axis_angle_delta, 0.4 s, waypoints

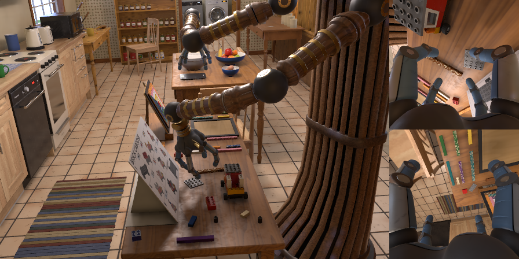R 259 -852 1074, 0 0 -100, 98 18 0, 195, tips 0 -110 179, 109 0 179, 0 109 179, -109 0 179. L 588 -79 838, -37 -3 -93, 59 76 -26, 105, tips 0 62 179, 62 0 179, 0 -62 179, -63 0 179. Base. Camera 1150 1199 1598, -36 -85 -39, -91 41 -4

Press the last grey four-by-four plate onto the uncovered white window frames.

right position: 0.0 0.0 0.0; thumb: 0.0 0.0 0.0; index: 0.0 0.0 0.0; middle: 0.0 0.0 0.0; ring: 0.0 0.0 0.0
left position: -0.1 0.0 -4.4; gripper: 10.6; thumb: 0.0 -0.1 0.0; index: -0.1 0.0 0.0; middle: 0.0 0.1 0.0; ring: 0.0 0.0 0.0
base: 0.0 0.0 0.0
